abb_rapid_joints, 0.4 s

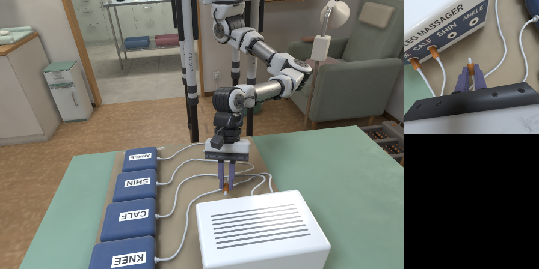R joints -31 73 81 93 122 81 -40, 853 -171 69, 39 -13 -91, -33 -94 0, 13. Torso joints 623. Base. Camera 1332 -296 574, -82 12 -57, 18 98 -6
MoveAbsJ [-30.9,72.8,80.8,92.9,122.5,81.0,-39.9], vmax, fine, tool0;
g_MoveTo 13.2;
Set_torso [623.3];
Set_base [0.0,0.0,0.0];

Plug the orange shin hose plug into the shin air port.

MoveAbsJ [-25.3,73.7,79.6,84.9,126.5,83.2,-52.6], vmax, fine, tool0;
g_MoveTo 0.0;
Set_base [-0.1,0.0,0.0];
